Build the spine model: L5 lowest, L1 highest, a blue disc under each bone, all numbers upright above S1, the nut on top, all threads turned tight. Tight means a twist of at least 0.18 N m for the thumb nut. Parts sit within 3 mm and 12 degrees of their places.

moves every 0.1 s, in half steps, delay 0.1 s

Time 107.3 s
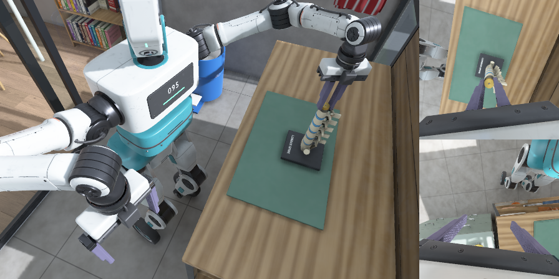C552 R461655304500600500560500580128e389605315 L600658408500600500600500492025e566613471

L500502500500618500500
L500502500500618500500
L500502500500616500500e502506500
L500502500500616500500
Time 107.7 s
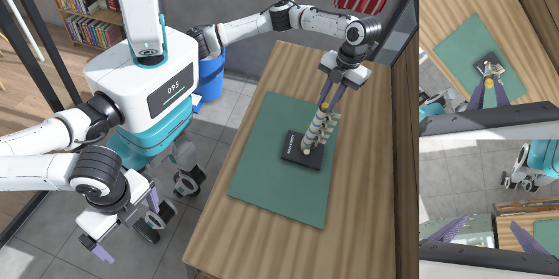C552 R462655304500600500560500580128e389605315 L600658407500600500557500418025e567615470

L500502500500618500500
L500502500500618500500e502506502
L500502500500608500500
L500502500500586500500
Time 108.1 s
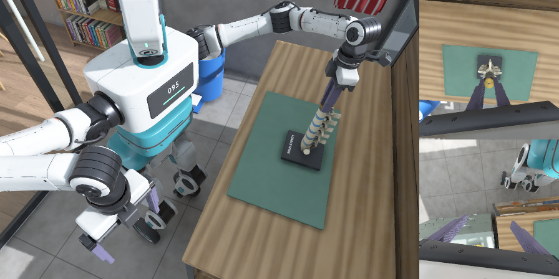C552 R462655304500600500560500580128e389605315 L600658407500600500473500404025e568616470

L500502500500558500500
L500502500500528500500
hold
hold
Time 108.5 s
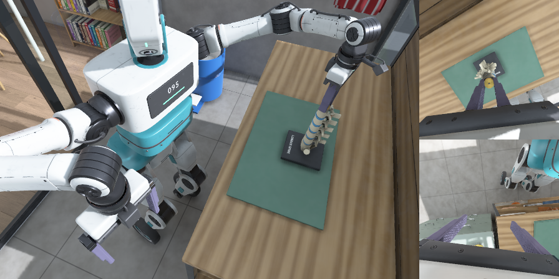C552 R462655304500600500560500580128e389605315 L600658407500600500433500425025e568617470

L500502500500500500511
hold
hold
hold
L500498500500496500500
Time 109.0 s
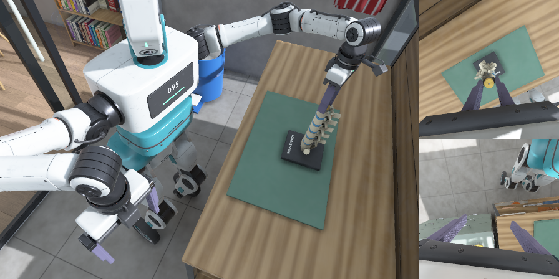C552 R462655304500600500560500580128e389605315 L600659407500600500433500426036e568618470

L500498500500460500500e497492503
L500500500500414500500
L500500500500388500500
L500500500500384500500e497492503
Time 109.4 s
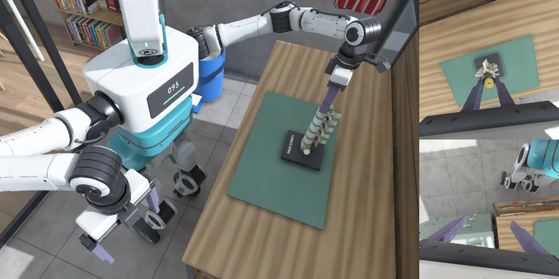C552 R462655304500600500560500580128e389605315 L600659407500600500459500409036e568617470

L500500500500382500500
L500498500500382500500
L500500500500382500500e496492501
L500500500500384500500
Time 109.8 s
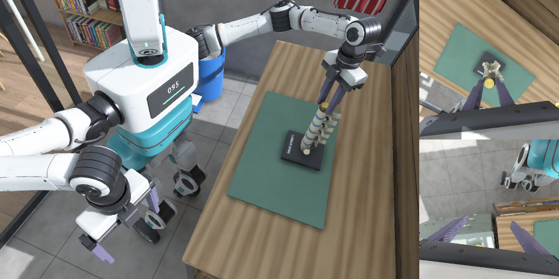C552 R462655304500600500560500580128e389605315 L600659407500600500544500410036e567616470

L500500500500384500500
L500500500500382500500e496490501
L500500500502382500500
L498500498500382500500
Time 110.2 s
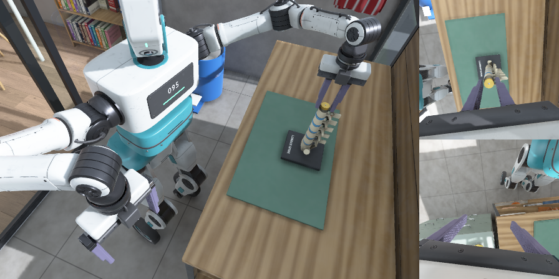C552 R462655304500600500560500580128e389605315 L600659408500600500597500477036e567614471

L500500500500382500500e497490503
L500500502500384500500
L500500500500384500500
L500500500500382500500e494490501
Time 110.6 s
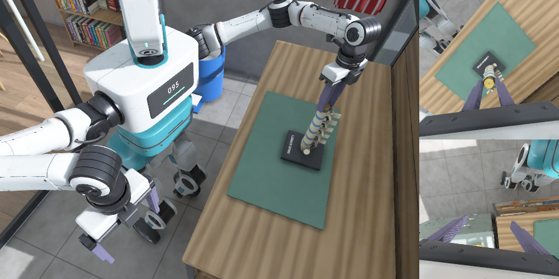C552 R462655304500600500560500580128e389605315 L600659407500600500580500560036e566612471

L500500500500382500500
L500498500500382500500
L500500500500382500500e494488501
L500500500500384500500
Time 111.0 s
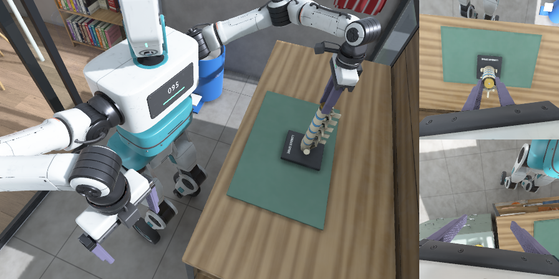C552 R461655304500600500560500580128e389605315 L600659407500600500505500600036e565610471

L500500500498384500500
L500500500498382500500e494488501
L500500500500382500500
L500500498500384500500
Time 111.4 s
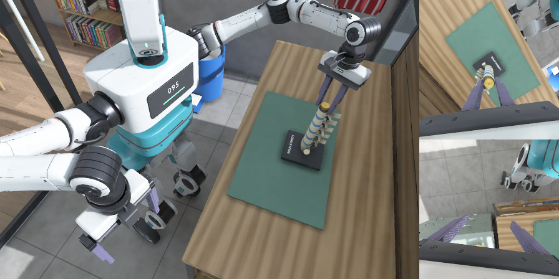C552 R462655304500600500560500580128e389605315 L600659408500600500426500567036e564607471

L500500500500402500500e494488499
L500500502500428500479
L500500500500458500500
hold
